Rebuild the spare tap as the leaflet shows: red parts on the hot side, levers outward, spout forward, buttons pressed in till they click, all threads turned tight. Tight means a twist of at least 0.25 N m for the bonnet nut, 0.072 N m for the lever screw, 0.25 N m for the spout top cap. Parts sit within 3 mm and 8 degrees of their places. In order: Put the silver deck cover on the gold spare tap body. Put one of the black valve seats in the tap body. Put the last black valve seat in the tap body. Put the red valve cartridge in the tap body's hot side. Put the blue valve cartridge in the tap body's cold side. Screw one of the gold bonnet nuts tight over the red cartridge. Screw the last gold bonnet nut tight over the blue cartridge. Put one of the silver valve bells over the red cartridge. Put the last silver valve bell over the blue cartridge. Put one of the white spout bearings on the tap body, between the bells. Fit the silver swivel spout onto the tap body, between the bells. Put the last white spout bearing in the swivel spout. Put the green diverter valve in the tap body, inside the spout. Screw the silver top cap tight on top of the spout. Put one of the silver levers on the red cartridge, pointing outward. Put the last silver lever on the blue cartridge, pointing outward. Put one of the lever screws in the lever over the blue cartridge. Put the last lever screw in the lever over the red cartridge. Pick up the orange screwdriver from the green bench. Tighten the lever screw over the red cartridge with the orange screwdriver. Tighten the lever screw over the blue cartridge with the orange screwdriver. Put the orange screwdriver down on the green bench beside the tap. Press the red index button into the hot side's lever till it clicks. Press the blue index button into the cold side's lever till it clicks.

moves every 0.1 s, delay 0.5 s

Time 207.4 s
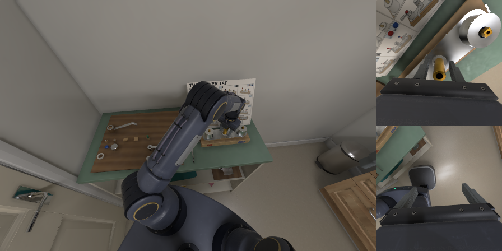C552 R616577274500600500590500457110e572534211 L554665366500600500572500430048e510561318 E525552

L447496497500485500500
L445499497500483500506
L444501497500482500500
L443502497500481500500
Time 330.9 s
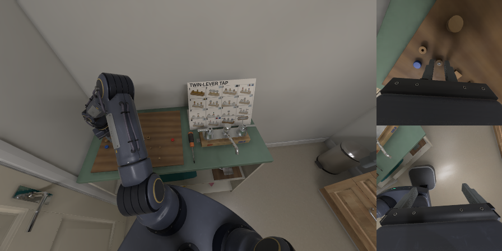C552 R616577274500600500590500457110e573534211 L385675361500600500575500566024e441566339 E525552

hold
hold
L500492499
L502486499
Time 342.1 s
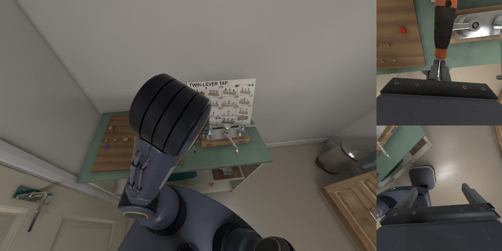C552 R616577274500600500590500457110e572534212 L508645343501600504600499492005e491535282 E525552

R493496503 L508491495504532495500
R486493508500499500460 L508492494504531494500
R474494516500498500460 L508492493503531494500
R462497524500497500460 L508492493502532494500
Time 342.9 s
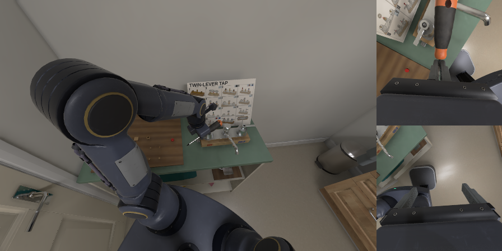C552 R615576276500600500590500457110e573534212 L515636340520597512551500414005e464530284 E525552

R454506530501496501500 L512492491497513478500
R453506530500496501500 L514491492495505471500
R454505530500495500500 L515489493493501468500
R453506531501495500500 L515488493493500467500e505505518
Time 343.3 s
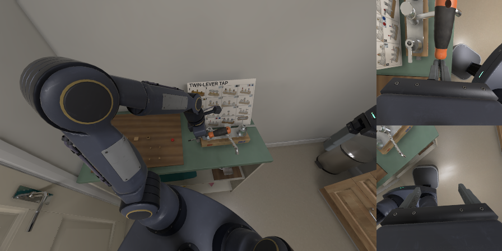C552 R596576288500600499592499461086e577534214 L519633337534594500500500400005e457531290 E525552

R454506530501496501500 L515488493493500468500
R453506530501496501500 L516488494494499467500
R454506529500496500500e496510550 L515488495494499469500
R455507529500496500500 L514489496494500471500
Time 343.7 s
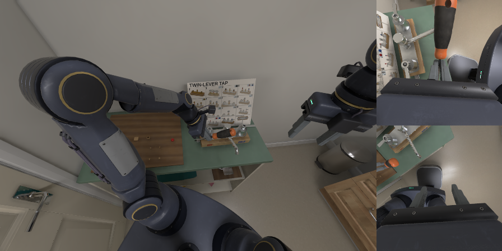C552 R579578300500600500594500466060e585536226 L524630333555583488479500402005e452533294 E525552

R460509527501497500500 L511492497496500477500
R463511523501497501500 L509495497497499484500
R475511515 L506497496499500492500
R487509507 L504498496
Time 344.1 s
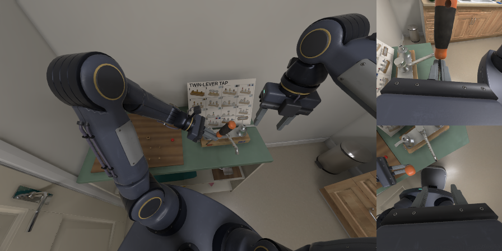C552 R557581315500600500596500473056e588539245 L532625330589541480479500402005e456536304 E525552

R495505502
hold
hold
hold
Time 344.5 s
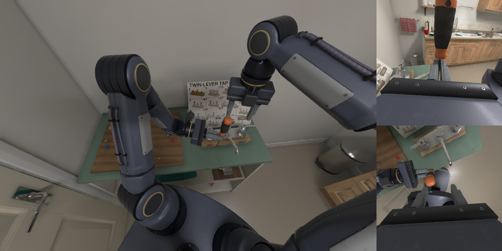C552 R539585327500600500598500478056e582543264 L537621329598507480480500402005e464544319 E525552

hold
hold
R501499497 L501500498
hold
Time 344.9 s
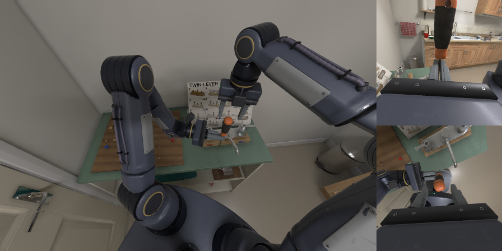C552 R536588329500600500598500478056e581544267 L538621329598505479479501402005e464544320 E525552

R500499498
L501499499
hold
R500500499 L500499499
R501506499
R501513499
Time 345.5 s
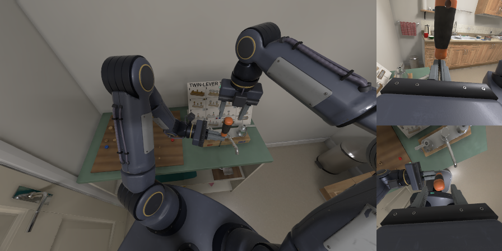C552 R536588329500600500598500479056e581544266 L538621329598505479479500402005e465544320 E525552

R501522498
R501529498500499499500
R501532499e508505504
R501530499500500500500e508506505
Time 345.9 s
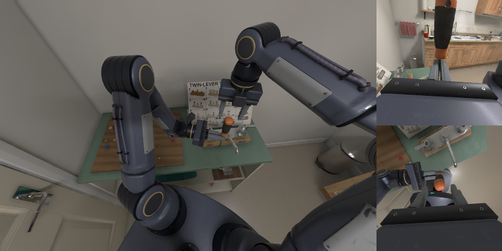C552 R536588329500600500598500479056e581544267 L538621329598505479479500402005e465544320 E525552

R501523499
R500514498
R499507498
hold
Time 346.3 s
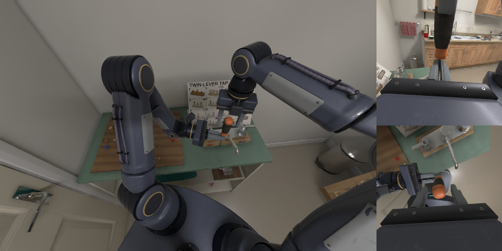C552 R536599329501600500598499479056e583544267 L538621329598505479479500402005e465544320 E525552

hold
R500499498500500500460
R500499498500500500460
R500499499500500500460
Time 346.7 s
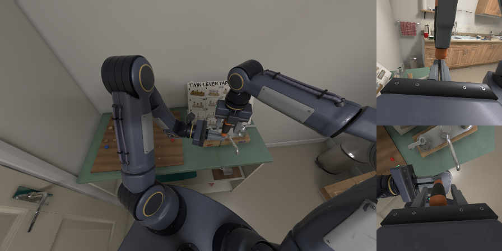C552 R536608329501600500598499479056e585546268 L538621329598505479479500402005e465544320 E525552

R500499499500500500460
R500500499500500500466
hold
hold
hold
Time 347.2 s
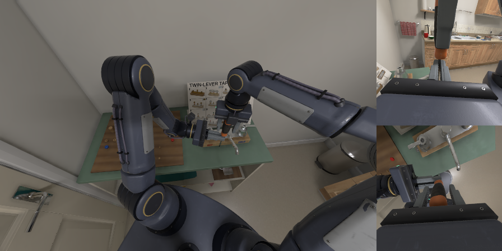C552 R536608329500600500598500479042e585546268 L538621329598505479479500402005e465544320 E525552

hold
hold
L500499499500500500531
hold
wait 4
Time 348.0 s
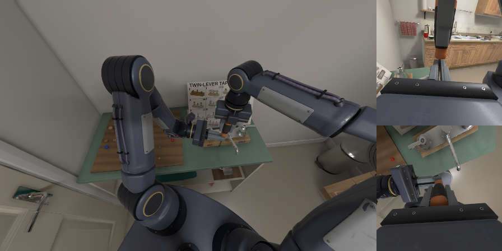C552 R536608329500600500598500479029e585546268 L538621329598505479479500402005e465544320 E525552

R501499499501489500500
R502499498501471500500
R503499498500456500500
R504499498500448500500e513512508
